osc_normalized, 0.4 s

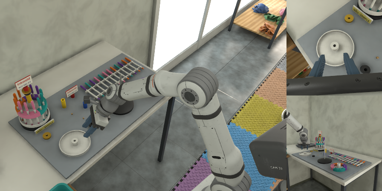R 607 249 98, 23 55 -80, 90 -44 -4, 44. Base. Camera -59 576 1033, 51 -49 -70, -64 -76 6

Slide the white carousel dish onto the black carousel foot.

[0.091, 0.180, -0.028, 0.049, -0.075, 0.124, 0.21, 0.000, 0.000, 0.000]
